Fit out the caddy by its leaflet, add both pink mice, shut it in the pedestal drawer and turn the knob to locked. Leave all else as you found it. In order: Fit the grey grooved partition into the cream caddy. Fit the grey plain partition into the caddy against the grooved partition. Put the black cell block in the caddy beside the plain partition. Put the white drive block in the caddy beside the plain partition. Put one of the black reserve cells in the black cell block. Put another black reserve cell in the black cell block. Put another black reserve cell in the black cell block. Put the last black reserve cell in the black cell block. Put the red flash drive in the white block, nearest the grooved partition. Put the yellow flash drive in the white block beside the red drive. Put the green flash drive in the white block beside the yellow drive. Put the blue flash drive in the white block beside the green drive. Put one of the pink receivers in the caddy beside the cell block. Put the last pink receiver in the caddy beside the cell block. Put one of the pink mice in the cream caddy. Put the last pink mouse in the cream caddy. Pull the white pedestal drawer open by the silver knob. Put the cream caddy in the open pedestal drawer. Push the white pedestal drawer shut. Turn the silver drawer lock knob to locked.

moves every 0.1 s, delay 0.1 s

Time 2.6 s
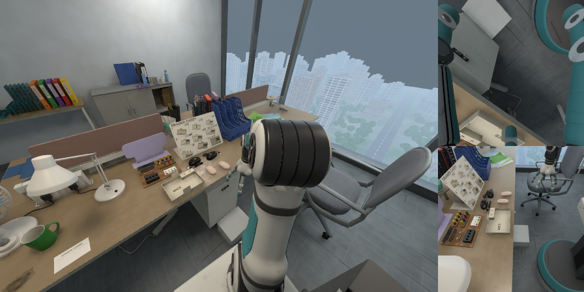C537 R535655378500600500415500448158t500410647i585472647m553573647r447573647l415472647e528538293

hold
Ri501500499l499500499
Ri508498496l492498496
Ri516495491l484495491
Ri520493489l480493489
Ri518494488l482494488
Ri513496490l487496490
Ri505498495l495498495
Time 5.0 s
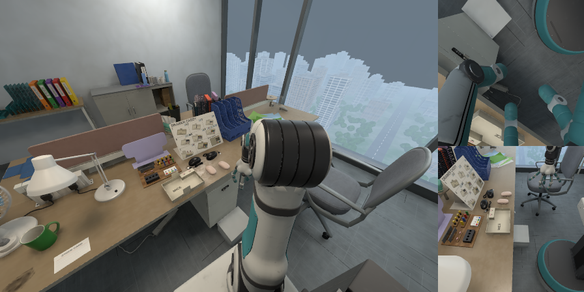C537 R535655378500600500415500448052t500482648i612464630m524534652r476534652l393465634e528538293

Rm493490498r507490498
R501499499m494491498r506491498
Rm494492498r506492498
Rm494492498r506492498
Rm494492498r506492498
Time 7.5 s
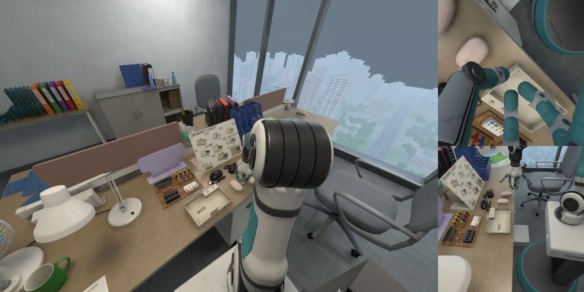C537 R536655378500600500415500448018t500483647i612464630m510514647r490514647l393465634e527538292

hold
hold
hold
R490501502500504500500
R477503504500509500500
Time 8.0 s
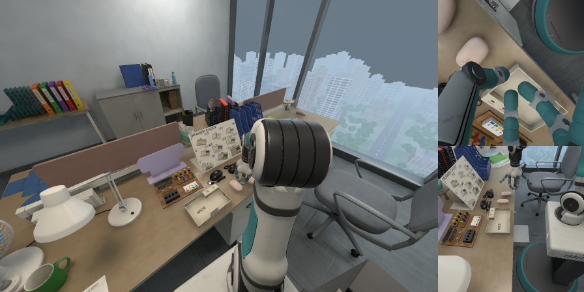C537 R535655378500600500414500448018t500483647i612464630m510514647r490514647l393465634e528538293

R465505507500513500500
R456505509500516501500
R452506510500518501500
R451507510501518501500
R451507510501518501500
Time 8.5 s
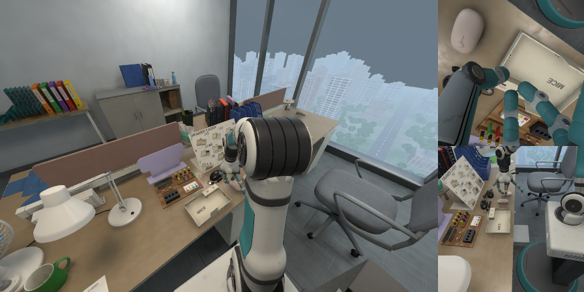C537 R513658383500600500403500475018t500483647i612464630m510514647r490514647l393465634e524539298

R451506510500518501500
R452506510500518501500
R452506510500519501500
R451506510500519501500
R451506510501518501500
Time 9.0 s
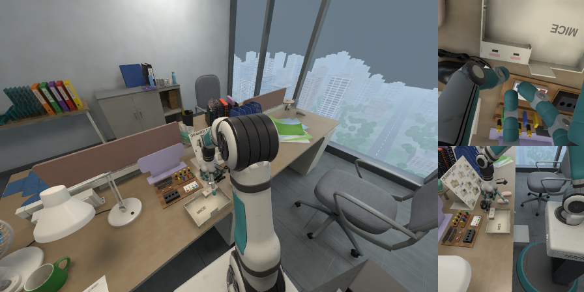C537 R483663389500600500401500513018t500483647i612464630m510514647r490514647l393465634e513544310

R452506509501518501500
R452506509500518501500
R452506510500518501500
R452506510501519501500
R452506510501519501500
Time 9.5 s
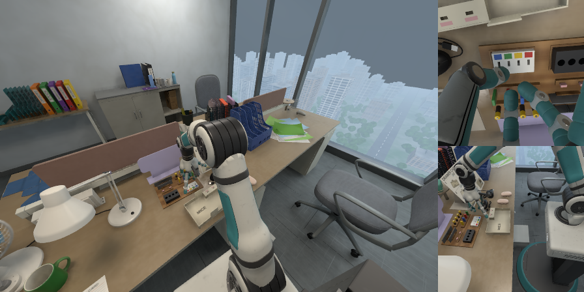C537 R458666394500600500410500543018t500483647i612464630m510514647r490514647l393465634e503550317

R452506510500518501500
R452507510500518502500
R453507510501518502500
R453506510501518501500
R456507509500517501500
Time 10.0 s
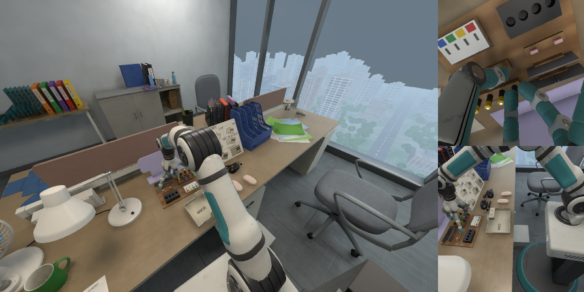C537 R431670399499600501431499572018t500483647i612464630m510514647r490514647l393465634e489561325

R469513506500512501500
R485516503501506501500
R496510501501502501500
hold
R501499500
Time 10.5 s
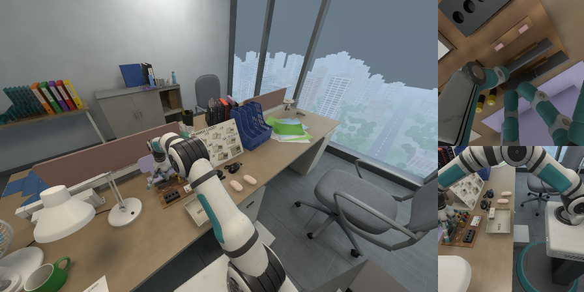C537 R419676402499600501443498582018t500483647i612464630m510514647r490514647l393465634e481572330

hold
R500499501t500502499i501500499l494498495
R496499505t500501500m499499500r501499500l496499496
R490501511
R485508517l496499496
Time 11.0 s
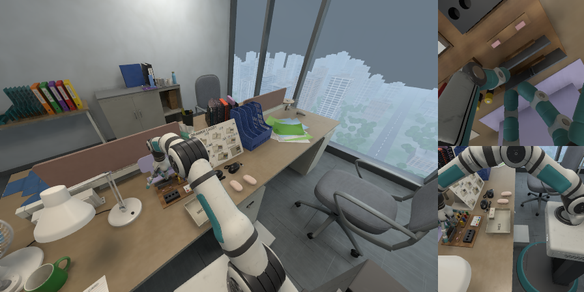C537 R417676404499600502442498582016t500484647i613464629m509513647r491513647l391465633e480573331

R484515519l498499498
R490519513l498499498
R496517505l498499498
R500509500
hold
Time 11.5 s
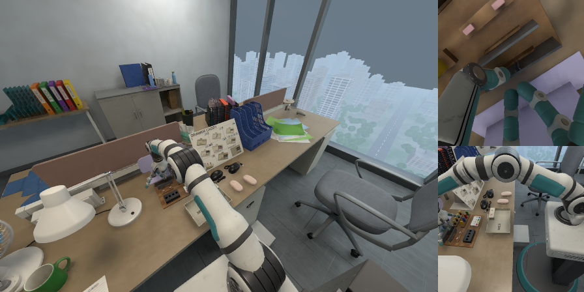C537 R411685410499600501442498582015t500484647i613464629m509513647r491513647l393465634e475587336

hold
hold
hold
R502499500
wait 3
R502504500
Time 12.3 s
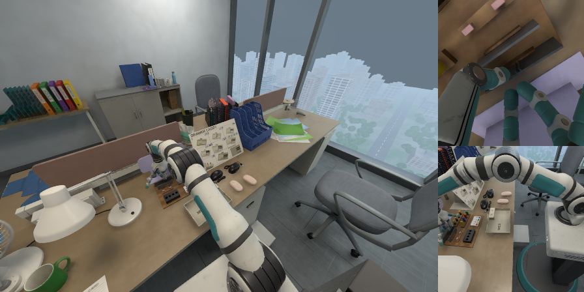C537 R412685410499600502442498582015t500484647i613464629m509513647r491513647l393465634e475586336

R502509500
R502512500
R502511500
R502506500
hold
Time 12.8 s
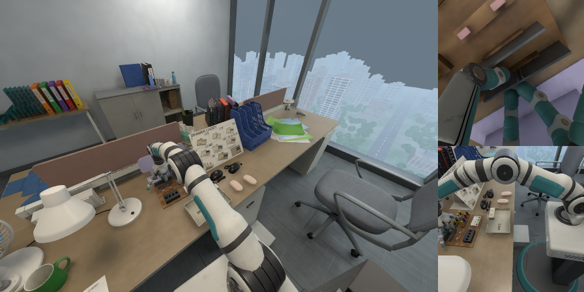C537 R412690410499600501442498582015t500484647i613464629m509513647r491513647l393465634e474589337

hold
Rt500503500m499498500r501498500l495498495
Rt500506500m497496500r503496500
Rm497495500r503495500
Rt500506500m497495500r503495500
Rt500506499m496495499r504495499
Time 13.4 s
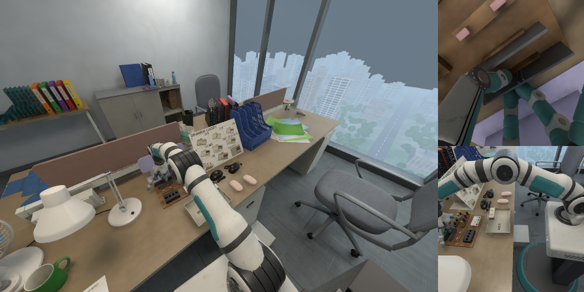C537 R412691410499600502442498582008t500489647i613464629m507510647r493510647l392464633e474589337

Rt500506499m495494501r505494501
Rt500504498i499500501m496496499r504496499
Rt500505496i497501503m496496495r504496495l499500499
Ri496501504r504496494l501501501
Ri494502505l502501502
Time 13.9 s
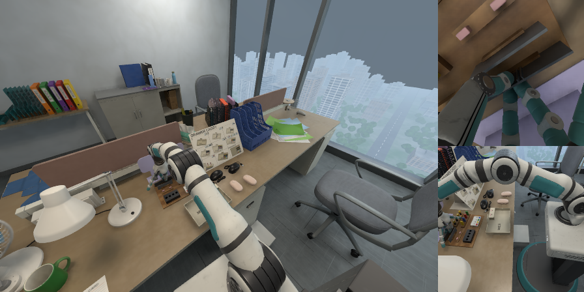C537 R412690410499600502442498582003t500492648i612464630m506507649r494507649l392464633e474589337

Ri494502505l502501501
Ri494502505l501500501
Ri494502504m496496497
R501497499i494502504l503501502
R501487499i494502504l501501501
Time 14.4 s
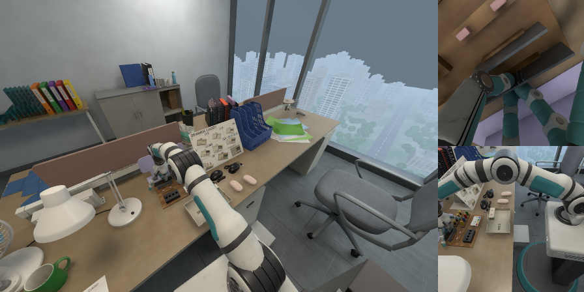C537 R412691410499600502442498582003t500493646i604466637m507508647r494508648l395465636e474589337

R501475499
R503462499500499500500l501501501
R506457497500497500500l501500500
R516466493500491500500
R526481488500485500500r503496497l501500500
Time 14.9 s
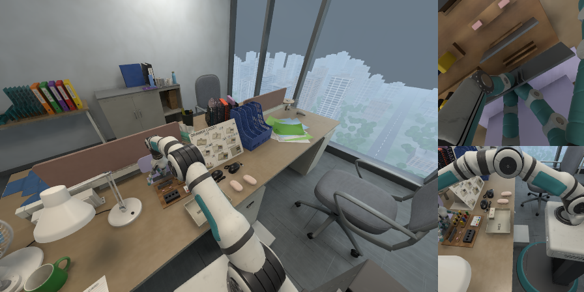C537 R414674409499600502439498579003t500493646i598468640m507508647r494508648l398467638e478578333

R530491485500483500500l504501502
R530496485501482500500
R530499485501482500500
R531499485500482499500
R531499485500482499500
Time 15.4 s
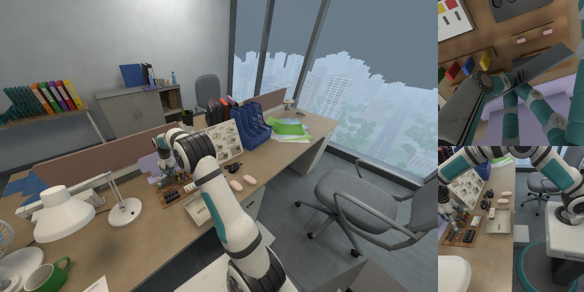C537 R428671402498600503418497558003t500493646i598468640m506508647r493508647l401468640e486565328

R530499485500482500500
R530498484500482500500
R531498485501482500500
R531499485501482500500
R530499485500482499500
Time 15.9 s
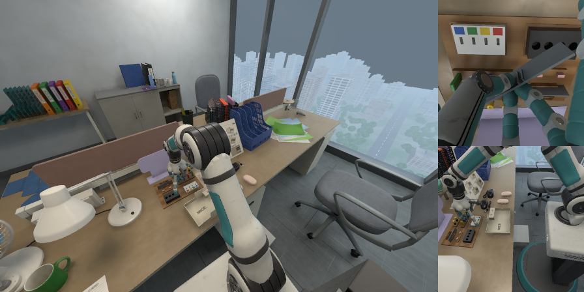C537 R446671393497600503403496523003t500493646i598468640m506508647r493508647l401468640e497553319

R530499485500482499500
R530499485501482500500
R531499485501482500500
R531498485500482499500
R530498485500482499500
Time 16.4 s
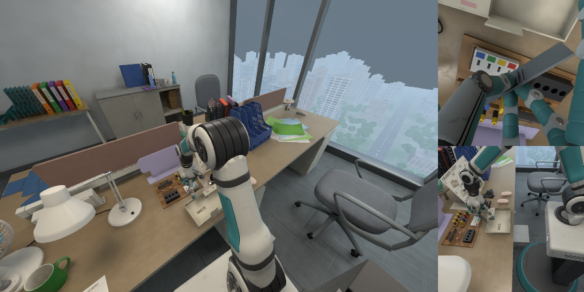C537 R460671386496600503400497491003t500493646i598468640m506508647r493508647l401468640e504548313

R530499484500482500500r504497498l501501501
R530499485501482500500
R530499485501482500500
R530499485500482499500r504495497
R530501485500482499500
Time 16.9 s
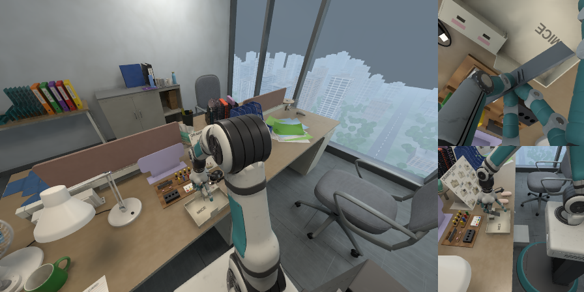C537 R476671378495600503410497458003t500493646i598468640m506508647r493509648l402469640e513542305

R528511486501484500500
R524521488501486500500m496495497
R514525493500492499500
R505524497
R501514499500500500500
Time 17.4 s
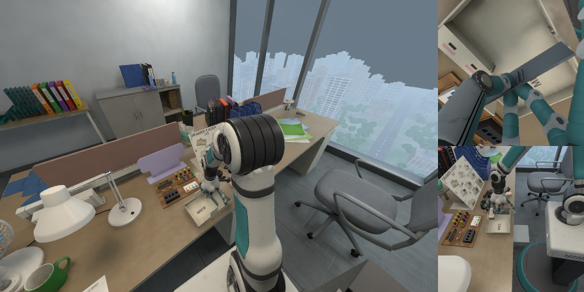C537 R489678372495600503424498435003t500493646i598468640m507508647r494508648l402469641e516542305

hold
R501499500
hold
hold
hold
R501500499
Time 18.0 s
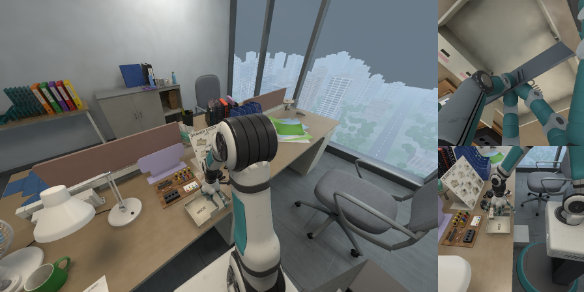C537 R489682372495600503424498435003t500493646i598468640m506508647r494508648l402469641e515543307

R501503500
R500505500
R500505501
R501503501
R502502500
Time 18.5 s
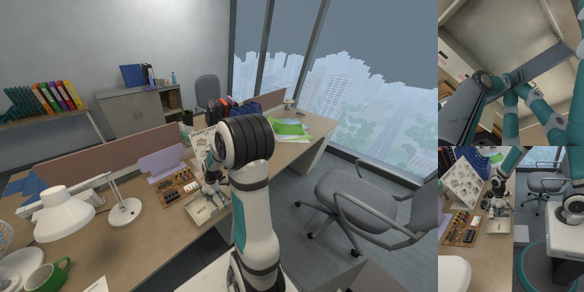C537 R489685372495600503424498435003t500493646i598468640m506508647r494508648l402469641e514543309

R502501499t500503499m495495496r505495496
R501501499
R500501499499500500500m496495497r504495497
R500501499498500499500
R501501500
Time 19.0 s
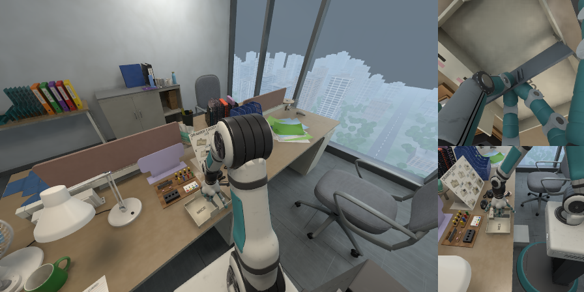C537 R489686372496600501424498435003t500492647i598468640m506508647r494508647l402469641e514544311

R502501500498500499500m496496497
R501501500498500498500
hold
R500500499
hold
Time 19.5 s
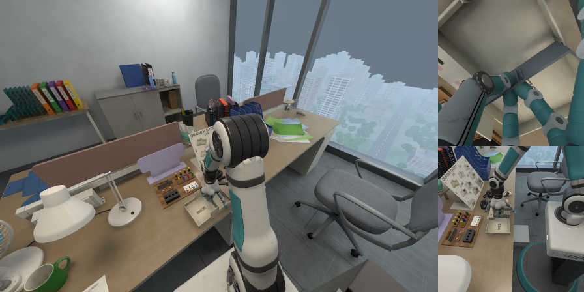C537 R489687372498600499424498435003t500492647i598468640m506508647r494508647l402469641e513545312

Rr504496497
hold
hold
R501495499
R501491499
R501490500
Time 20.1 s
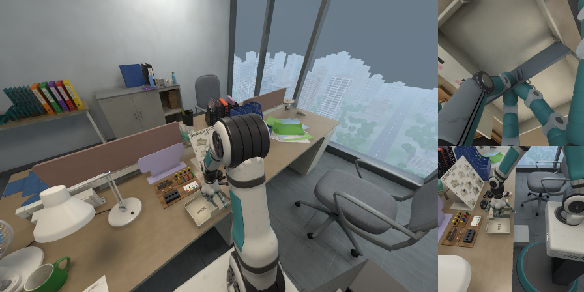C537 R489685372498600499424498435003t500492647i598468640m506508647r494508647l402469641e514544311

R501491500
R500494500
hold
R501499499
hold
hold
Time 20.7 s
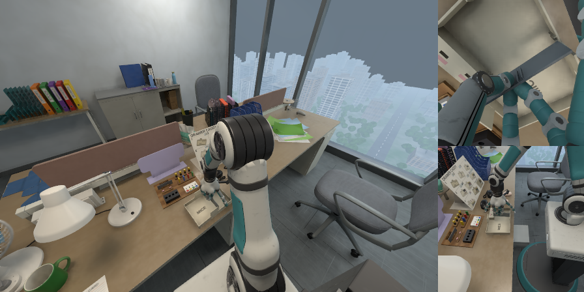C537 R489682372498600499424498435003t500492647i598468640m506508647r494508647l402469641e514543309

R500501499500500499500
R499504499500500498500
R499505499
R501503500500500499500
R502502500
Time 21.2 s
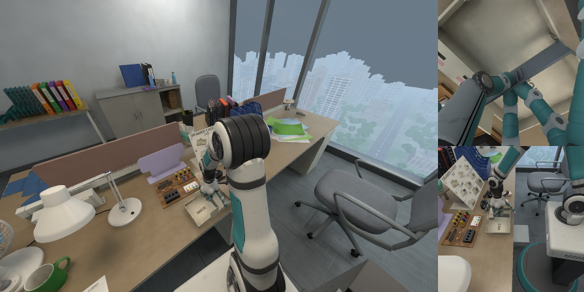C537 R489684372500600499424500435003t500492647i598468640m506508647r494508647l402469641e513544311

hold
R501501498
R501501498500500499500
R501501499499500499500
R501501500498500499500
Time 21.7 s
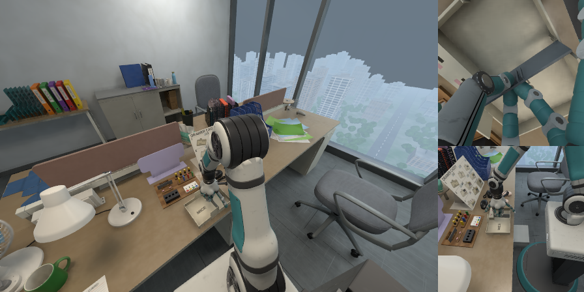C537 R489685372501600499424500435003t500492647i598468640m506508647r494508647l402469641e512545311

R502501501498500498500
R501501500
R500501499499500499500
R500500499
hold
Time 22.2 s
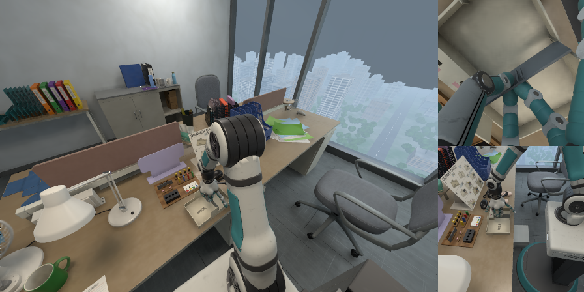C537 R489686372504600496424500435003t500492647i598468640m506508647r494508647l402469641e511546313

hold
hold
R501502500
R501504501
R501505500
R500504500
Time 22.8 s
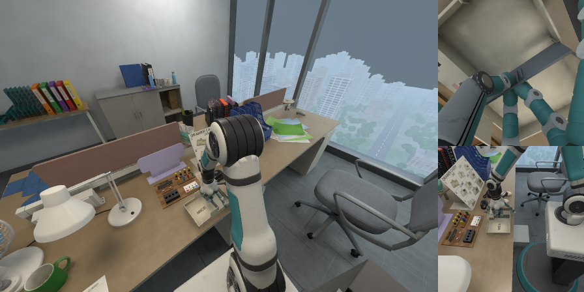C537 R489687372504600496424500435003t500492647i598468640m506508647r494508647l402469641e511546314

R500504500
R501505500
R501505499
R501504499
R501503500
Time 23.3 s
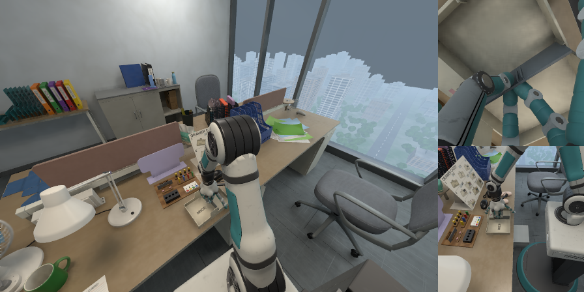C537 R489691372504600496424500435003t500492647i598468640m506508647r494508647l402469641e510548317

R501503500
hold
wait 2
Rt500498500m500502500r500502500
hold
Rt500498500m500502500
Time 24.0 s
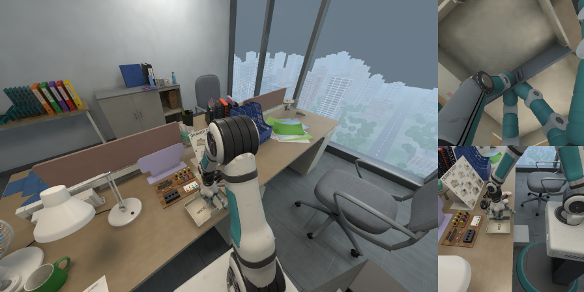C537 R489692372504600496424500435004t500492647i598468640m507508647r493508648l402469641e510548317

Rt500498500m501501500r500501500
Rt500498500m501501500r499501500
Rt500498500m501501500r499501500
Rt500498500m500502500r499501500
Rt500498500m500502500r499501500
Rt500498500m501501500r499501500
Rt500498500m501501500r499501500
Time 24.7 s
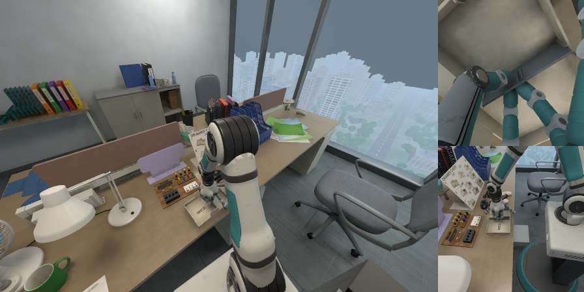C537 R489692372504600496424500435011t500487647i598468640m508511647r492511648l402469641e510548317

Rt500498500m501501500r500502500
Rt500498500r500502500
R501497499t500500499i514495489m500500499r500501499l485495489
R501488499t500500499m500500499
R499476500i513496490
R493466502500504500500t500499500
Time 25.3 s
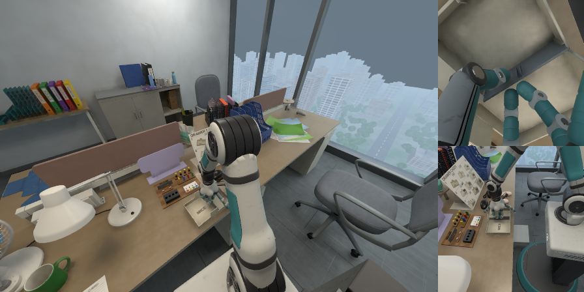C537 R489688372504600496424500435014t500485646i609464632m509512646r491512647l390465632e510547316

R485463506501510500500
R471475511503518500500
R460491515505526500500
R455499517505529500500
R454499518505529500500
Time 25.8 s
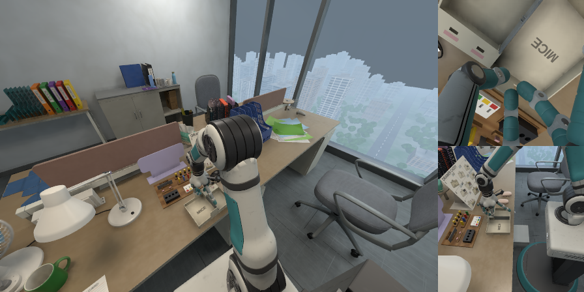C537 R472676379504600501405504468015t500484646i613464629m509512646r491512647l388464630e507546312

R454499517506529500500
R455499517506529500500
R455499517506529500500
R455500517506530501500
R455500517505530501500
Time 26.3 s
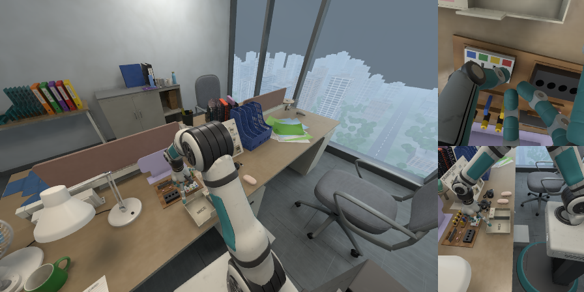C537 R448676388507599508402506518015t500484646i613464629m509512646r491512647l388464630e496552317

R455499518505529500500
R455499518506529500500
R455500517506529500500
R457505516506528501500
R461511515506525501500
